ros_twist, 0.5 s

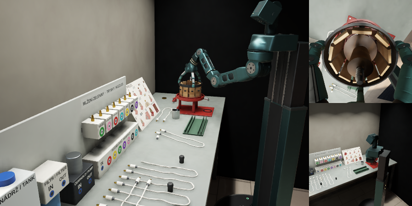R 263 -557 215, 1 -1 -100, -78 62 -1, 148, tips 0 -93 146, 79 46 147, -79 46 147. Base. Camera 926 1255 637, -20 -94 -29, -98 21 -1

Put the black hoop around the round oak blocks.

twist: {linear: {x: 0.001, y: -0.001, z: -0.036}, angular: {x: 0.00, y: 0.00, z: 0.20}}
gripper: {position: 0.148}
thumb: {thumb_x: 0.000, thumb_y: 0.000, thumb_z: 0.000}
index: {index_x: 0.000, index_y: 0.000, index_z: 0.000}
middle: {middle_x: 0.000, middle_y: 0.000, middle_z: 0.000}
cmd_vel: {linear: {x: 0.000, y: 0.000}, angular: {z: 0.000}}
